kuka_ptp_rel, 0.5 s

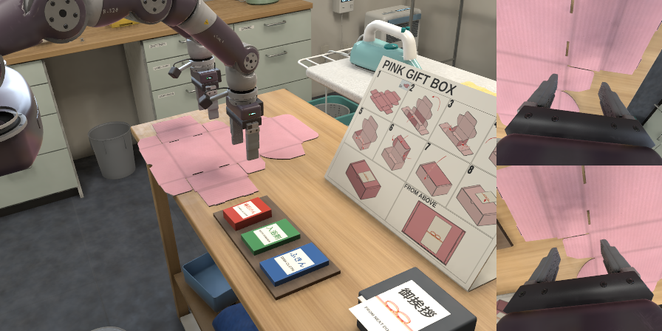R joints -12 72 8 55 4 45 13, 577 -65 58, -2 4 -100, 6 100 4, 77. L joints 2 76 6 50 3 49 -9, 601 203 55, -1 -4 -100, 8 100 -4, 78. Torso joints 786. Base. Camera 122 -992 596, 39 78 -50, 87 -48 -7

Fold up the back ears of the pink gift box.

R: PTP_REL {A1 0.04, A2 1.40, A3 -0.34, A4 -1.37, A5 0.01, A6 0.43, A7 -0.04}
L: PTP_REL {A1 0.17, A2 1.32, A3 -0.25, A4 -1.22, A5 0.46, A6 0.12, A7 -0.54}
